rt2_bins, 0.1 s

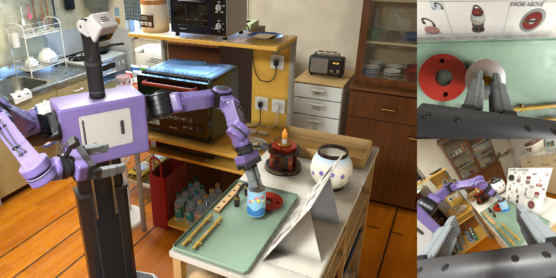R 546 -101 437, -18 97 -15, 96 13 -24, 94. L 478 453 156, 40 14 -91, 33 -94 1, 15. Base. Camera 1677 -392 1000, -80 43 -41, 48 88 -2

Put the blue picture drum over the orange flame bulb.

0 128 128 128 128 128 128 0 119 141 136 128 128 140 254 128 128 128
